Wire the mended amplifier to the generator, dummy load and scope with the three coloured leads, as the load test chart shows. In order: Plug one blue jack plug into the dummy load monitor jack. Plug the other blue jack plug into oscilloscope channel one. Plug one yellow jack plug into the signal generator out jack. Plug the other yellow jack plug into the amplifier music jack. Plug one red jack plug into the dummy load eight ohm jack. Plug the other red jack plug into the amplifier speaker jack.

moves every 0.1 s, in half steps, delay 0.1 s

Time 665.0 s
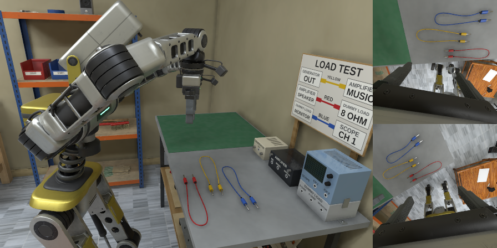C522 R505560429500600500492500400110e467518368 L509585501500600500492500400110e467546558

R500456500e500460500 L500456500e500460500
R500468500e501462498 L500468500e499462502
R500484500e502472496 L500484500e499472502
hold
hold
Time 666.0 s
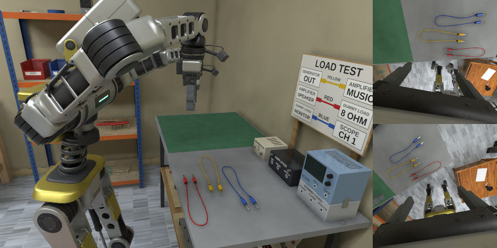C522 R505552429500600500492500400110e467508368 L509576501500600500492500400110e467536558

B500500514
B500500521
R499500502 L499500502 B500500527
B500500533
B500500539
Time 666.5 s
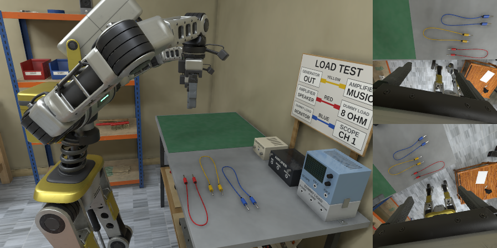C522 R506552436500600500499500400110e472508372 L504576509500600500499500400110e460536562

B500500545
B500500551
L499500502 B500500556
R501500503 B500500560
B500500564
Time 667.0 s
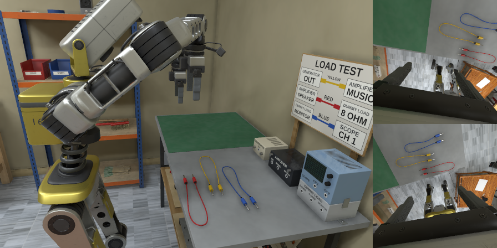C522 R506552456500600500519500402110e484508385 L491576527500600500519500402110e438536570

B500500569
B500500572
B500500575
B500500578
B500500580
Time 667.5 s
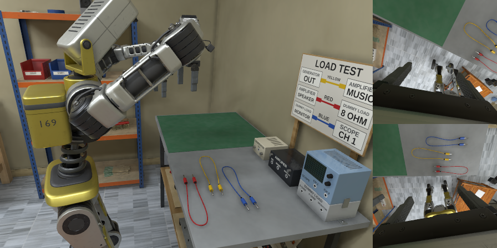C522 R500552483500600500545500411110e498508409 L466576547500600500545500411110e404536575

B500500581
B500500582
B500500583
B500500583
B500500582
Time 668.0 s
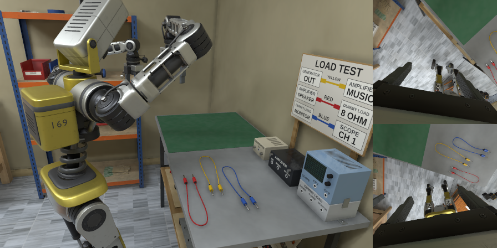C522 R484552511500600500571500429110e506508440 L431576561500600500571500429110e365536568

B500500581
B500500580
B500500578
B500500575
B500500571
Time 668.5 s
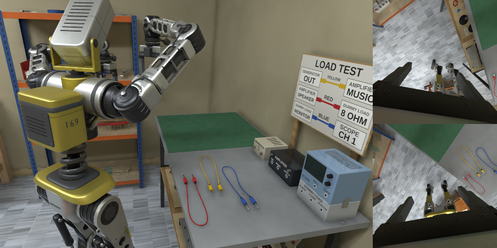C522 R461552532500600500589500454110e503508471 L396576563500600500589500454110e330536549

B500500568
B500500564
B500500560
B500500555
B500500549
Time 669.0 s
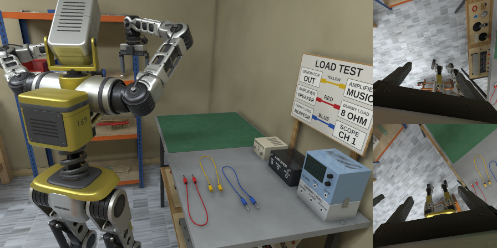C522 R438552543500600500597500478110e494508495 L367576557500600500597500478110e306536527

B500500544
B500500538
R503500499 B500500532
L502500501 B500500526
B500500520
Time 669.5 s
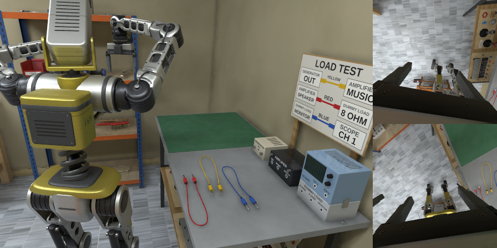C522 R424552547500600500600500492110e485508509 L351576550500600500600500492110e295536510

B500500513
L502500501 B500500506
B501500498
B505500486
B510500472
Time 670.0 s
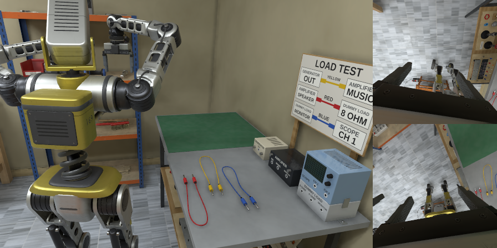C522 R421551547500600500600500495110e483508512 L349576549500600500600500495110e292536505

R504500502 B516499459
B520499448
L504500502 B523499439
B525499433
B526498429
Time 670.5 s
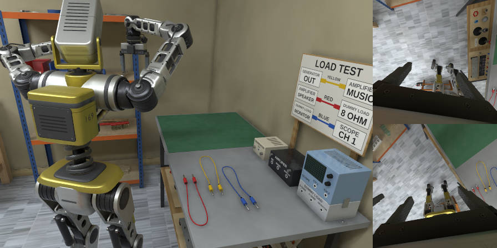C522 R441551553500600500597500476110e494508507 L371576568500600500597500476110e305535533

L502500501 B526498427
R503500499 B526498429
B525498433
B522499440
B518499449
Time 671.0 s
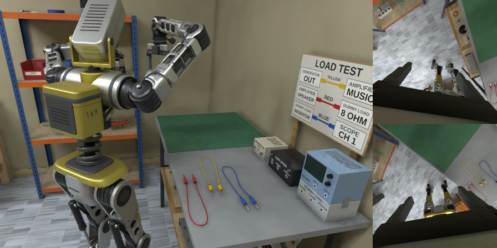C522 R471551553500600500587500451110e509508495 L407576588500600500587500451110e335535571

B515499460
R498500499 L496500498 B510500472
R497500501 B505500486
L496500500
R496498500
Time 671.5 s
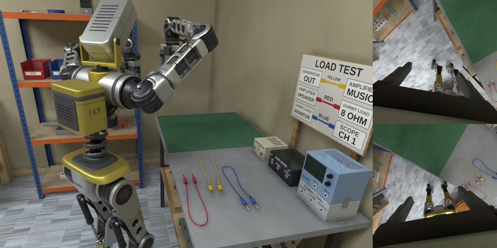C522 R483552551500600500581500442110e516508488 L423577592500600500581500442110e353535587

hold
L500500500
hold
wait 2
R497502501
R492504503500500504500
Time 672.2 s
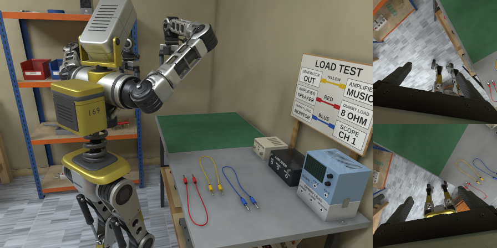C522 R483551551500600500581500442110e515508488 L423576592500600500581500442110e352536586

R485506503500502509500
R478510504502502513500
R468514506502502517500
R459514505500504521500e514526512
R452514504500504525500e517532516
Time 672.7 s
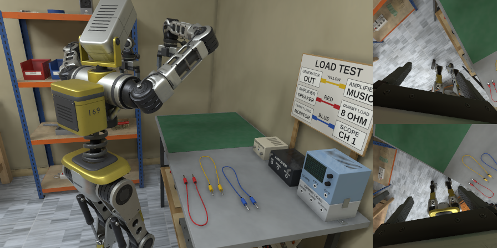C522 R477554552490600501580508441110e517510489 L423576592500600500581500442110e352536586

R447514506500506530500e519534512
R440510502499508536500e519538512
R434504501497510539500e520544513
R430498499495512543500e519548515
R428490498492514545500e520554513
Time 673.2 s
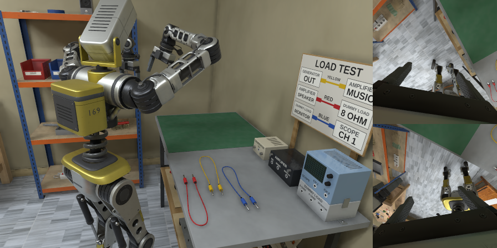C522 R462557554461592502570531435110e521520493 L423576592500600500581500442110e352536586

R429480497489514551500e520560513
R433468494486516556500e519562510
R440458493483520559500e519566508
R449446494477520560500e518574505
R460436495474520563500e514576503
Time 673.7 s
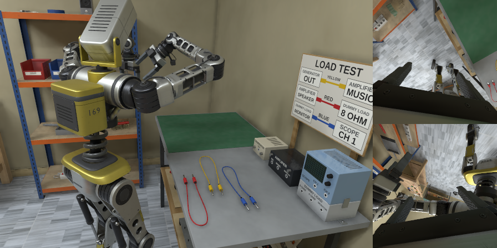C522 R443550553422563503538550422110e527536496 L423576592500600500581500442110e352536586

R475428496467520566500e516584495
R496420500464520569500e514584491
R514416503461520570500e507590488
R535416507457518572500e506590480
R558418510454516575500e503586472
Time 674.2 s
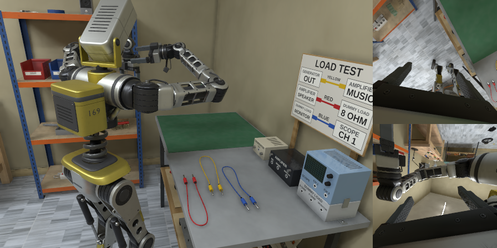C522 R438529552401506510492531405110e530559495 L423577592500600500581500442110e352536586

R579430512451512576500e499590468
R601438515451510576500e492590464
R618452517450508578500e487590459
R631470517451506580500e485586451
R644488515453504581500e482580445
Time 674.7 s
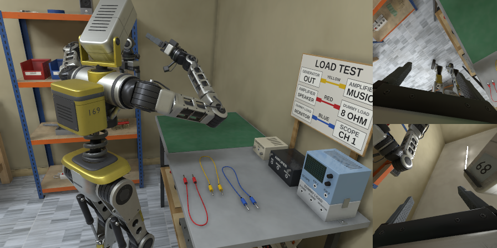C522 R462510555421448533479472406110e530583485 L423576592500600500581500442110e352536586

R655506511454504582500e477576440
R662528506455504585500e473570436
R669550501457506586500e471564430
R671570493459508587500
R669588483461510590500
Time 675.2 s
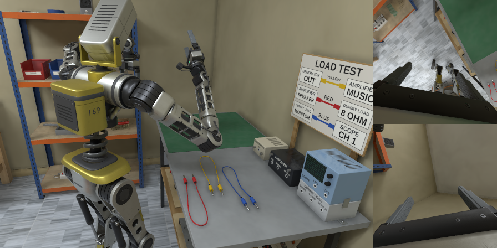C522 R506515557477427565517431429110e524602467 L423576592500600500581500442110e352535586

R664606471465514592500e467540426
R655622455468516591500e469530422
R642630437471520589500e466524423
R622636424476524584500e467518426
R600636413478528581500e468510429
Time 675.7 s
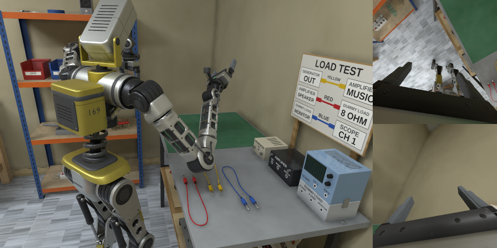C522 R550545546539460583565448444110e515612446 L423576592500600500581500442110e352536586

R581632402481530578500e468504431
R563624393484532573500e470496432
R545616388485536567500e473492436
R528604386486538561500e475488440
R515592386487538554500e478484443
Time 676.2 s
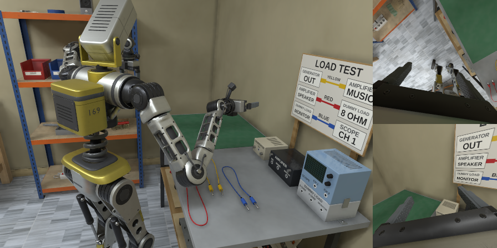C522 R570580518571515568570490429110e506612425 L423576592500600500581500442110e352536586

R504580389487536550500e481480449
R495568393487536545500e484478453
R488556399488536539500e485474456
R484546406488536532500e488474462
R480536413488534527500e491476466
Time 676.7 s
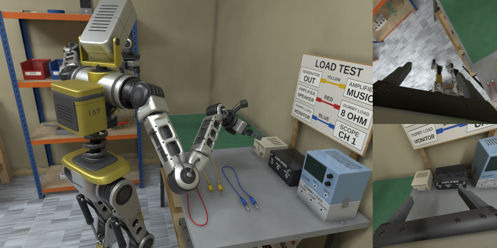C522 R570601488574555539541508409110e500606411 L423576592500600500581500442110e352536586

R478528421489530526500e493476471
R478522430491528522500e493478474
R478516439491524518500e494478477
R481512447491522513500e497482480
R483508455492518511500e497484485
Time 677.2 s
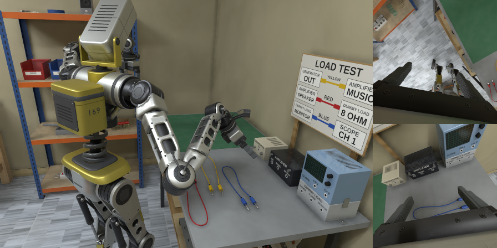C522 R564608466567573512513505401110e497600402 L423576592500600500581500442110e352536586

R485504465493514510500e498486487
R489502474494512506500e500488491
R491502482497508505500e501494494
R496500491499504502500e500496496
R499500497e499496497
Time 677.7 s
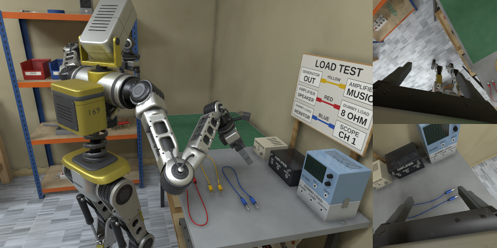C522 R560610457562579500499500400110e496597399 L423577592500600500581500442110e352536586

hold
hold
R501504498499504502460
R508520493499526502460
R515538485500548500460
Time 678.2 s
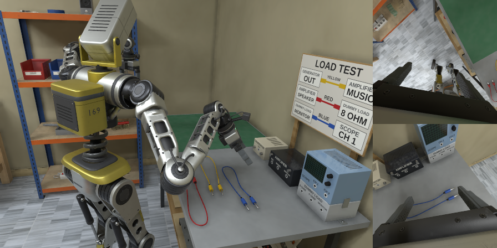C522 R560610457561579498498500400106e496596399 L423576592500600500581500442110e352536586

R517544484500556500460
R516544483500558500460
R514544482500558500460
R513546484500558500460
R512546486500558500488e542492531
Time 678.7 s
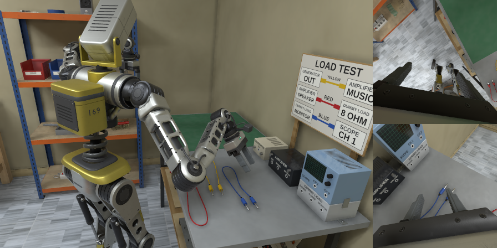C522 R564622452552579468448500414041e505600408 L423576592500600500581500442110e352536586

R511544488500558500500e564448511
R509540487500558500500e570432510
R507538486500558500500e556448518
R507536488500556500500e542468527
R506534492503552499500e530484529
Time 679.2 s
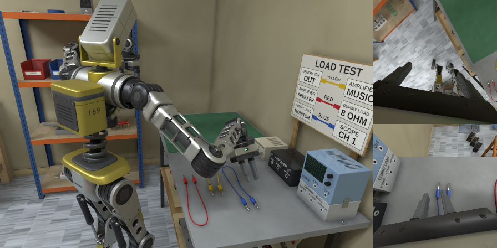C522 R567634448527578444411499455029e520590414 L423576592500600500581500442110e352536586

R505520496503532499500e516494517
hold
hold
hold
R500526496500500500500e502492496
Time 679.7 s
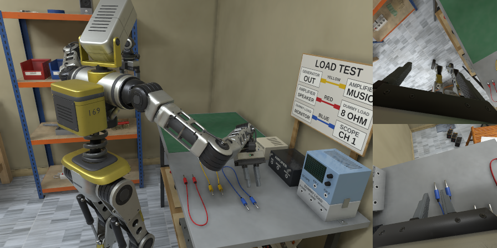C522 R568638447513579440402500479029e524588418 L423576592500600500581500442110e352536586

R499548488500502500500e501496498
R499550488500504500500e496508500
R500544491
R501536494
R500530496
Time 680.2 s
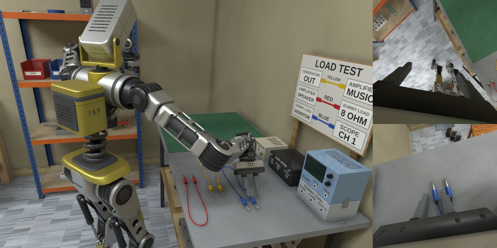C522 R568648445512579439402500480029e524589418 L423576592500600500581500442110e352536586

R501518498
R500506500
hold
hold
hold
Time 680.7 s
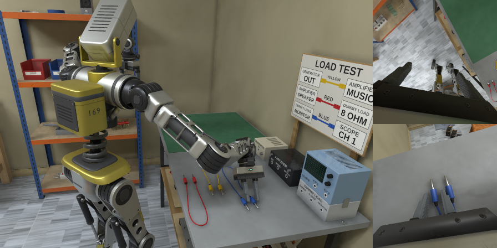C522 R568653444512579439402500480029e523591419 L423576592500600500581500442110e352536586

R500500500500500500471
hold
hold
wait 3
R504466500502484501500
R510436498502466501500
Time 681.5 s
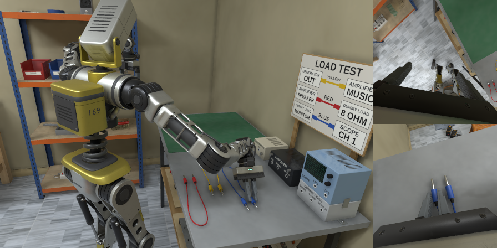C522 R568653444512579439402500480014e523591419 L423576592500600500581500442110e352536586

R515438492500458500500
R521456486500458500500e507424465
R528468485500458500500e490452463
R532478483500456500500e468494458
R534482477500454500500e454516455
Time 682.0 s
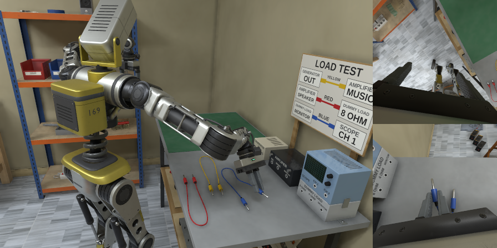C522 R573639442533579449416500446014e524574408 L423576592500600500581500442110e352536586

R540484471500450500500e446518453
R545488470499444497500e437524453
R545494470499442497500e427542462
R543498471498442499500e428550473
R542508472500442500500e440536480
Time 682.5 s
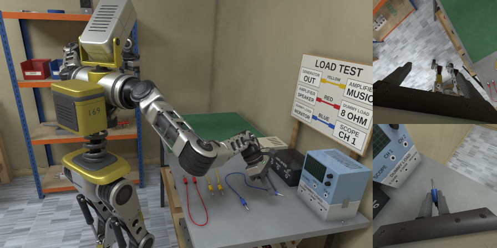C522 R584635434554579471453500412014e507580396 L423576592500600500581500442110e352536586

R540516471500440500500e454528489
R539522473500440500500e468524497
R539528478500444500500e487516502
R541530483500452500500e510506507
R544528489500464500500e529496513
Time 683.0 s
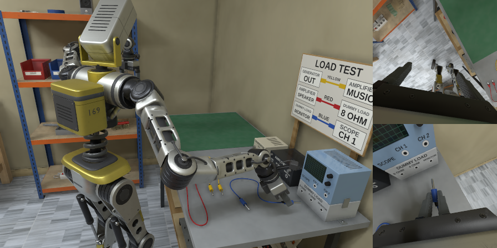C522 R595640427560580504506500400014e497588394 L423576592500600500581500442110e352536586

R546524499
R540520505498494499500
R524510506
hold
hold
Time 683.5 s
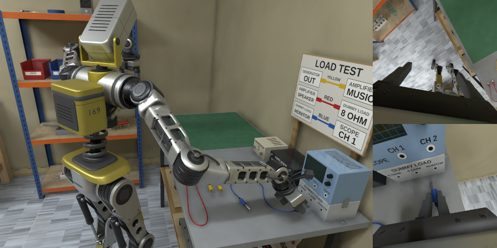C522 R606646426559579514523500403014e505587398 L423576592500600500581500442110e352536586

hold
R515500490
R531500480499502502500
R532500487
R527500501
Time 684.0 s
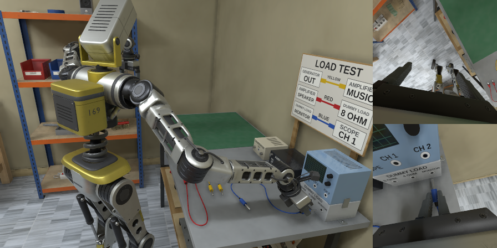C522 R610646423559580513522500402014e508586400 L423576592500600500581500442110e352536586

R524500506
R524498506
R514500503
R511500501501500498500
hold
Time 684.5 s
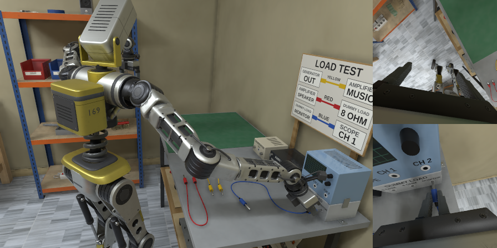C522 R615646424559580513522500402014e514586404 L423576592500600500581500442110e352536586

R498500499
hold
R502500501
R512500504
R522500505
R527500505
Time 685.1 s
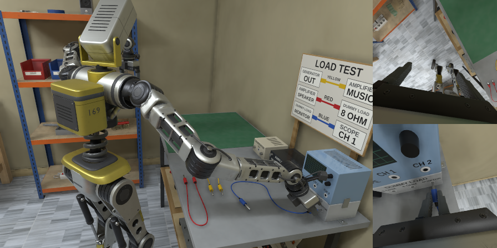C522 R616646425559580513522500402014e515586405 L423576592500600500581500442110e352535586

R527500505
R527500505
R527500505
hold
hold
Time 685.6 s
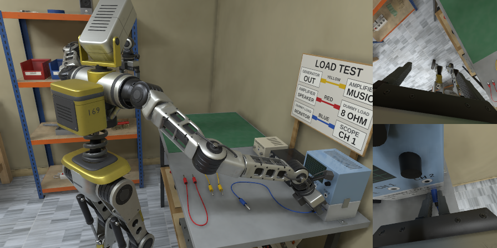C522 R620646426558580513522500402014e519585410 L422576592500600500581500442110e352535586

hold
R504500500
R498500499
hold
R498498499
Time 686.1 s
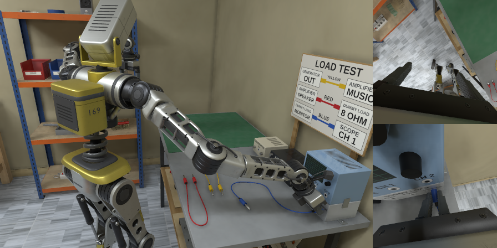C522 R620646426559580513522500402014e519585409 L423576592500600500581500442110e352536586

hold
hold
R498498499500500500514
hold
hold
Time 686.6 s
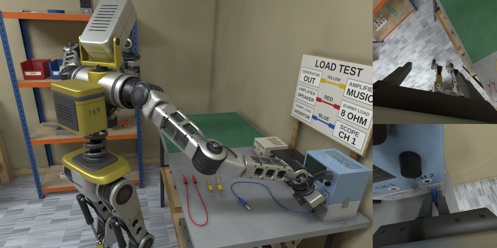C522 R620646425558580513522500402026e519585409 L423576592500600500581500442110e352535586

hold
R496498500
R477478497
R456460497500504500500
R438460506500520500500
